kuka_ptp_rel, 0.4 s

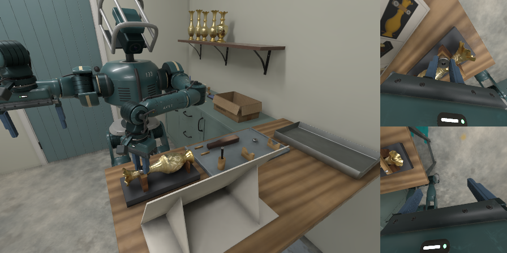R joints 119 75 -89 114 -70 113 -137, 349 -350 1117, 0 0 -100, 0 -100 0, 110. L joints 90 -5 -87 65 89 -93 14, 479 -93 961, 0 0 -100, -83 -56 0, 27. Torso joints 378. Base. Camera 978 -179 1379, -78 42 -46, 47 88 2

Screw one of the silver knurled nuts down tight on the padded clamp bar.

R: PTP_REL {A1 -1.62, A2 -0.14, A3 2.10, A4 -0.21, A5 -0.10, A6 0.66, A7 0.16}
L: PTP_REL {A1 0.04, A2 0.00, A3 0.23, A4 0.13, A5 -0.10, A6 -0.14, A7 -45.67}
L: GRIP(0.0)
SET_torso({t1 -1.7})
